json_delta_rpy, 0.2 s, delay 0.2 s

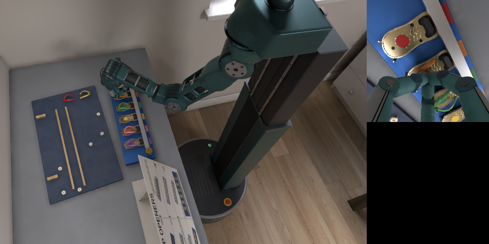R 437 -286 60, -18 -1 -98, -55 83 9, 0, tips 0 -7 151, 7 4 151, -6 3 150. Base. Camera 419 488 1135, -19 -46 -87, -97 24 9

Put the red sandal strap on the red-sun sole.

{"arm": {"position": {"x": 17.6, "y": -3.6, "z": 37.5}, "rotation": {"roll": 0.6, "pitch": -1.7, "yaw": -2.3}, "grip": 0.32, "thumb": {"thumb_x": 0.0, "thumb_y": -2.9, "thumb_z": -0.1}}}
